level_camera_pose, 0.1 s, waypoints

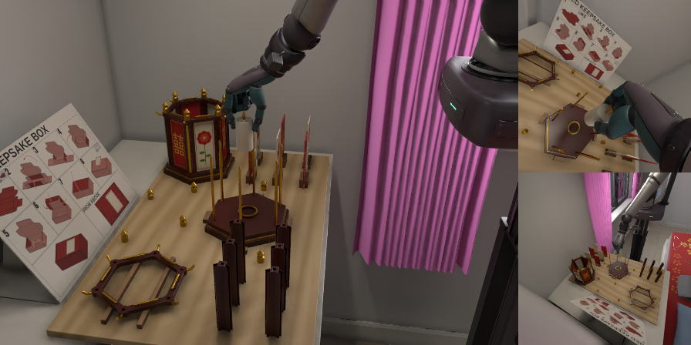R -34 413 976, -2 100 0, -96 -2 27, 20, tips 15 22 124, 15 70 126, 6 45 63, -10 42 57, -21 39 53. Base. Camera 696, 0 48 88, 100 0 0
R491603494498600500404498527020t500500500i500500500m500500500r500500500l500500500 B500500500

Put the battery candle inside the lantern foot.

R492629497498600501404498528006t500511498i501490498l501500500 B499499500
